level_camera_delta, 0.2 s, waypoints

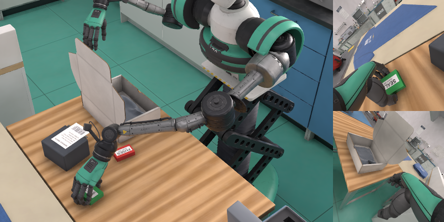R -285 990 1670, -3 100 -9, -30 -10 -95, 80, tips 15 -1 124, 21 94 125, 4 94 125, -13 95 122, -27 95 107. L -253 1130 977, -1 100 0, 69 1 73, 61, tips 15 -9 124, 21 -80 125, 4 -90 125, -12 -85 122, -26 -83 111. Base. Camera 1144, 0 63 77, 100 0 0

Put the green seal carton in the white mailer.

R499500499500500500501t500500500i500500500m500501500r500500500l500500500 L501505500501500499482t500494500i500505500m500505500r500505500l499497498 B500500500
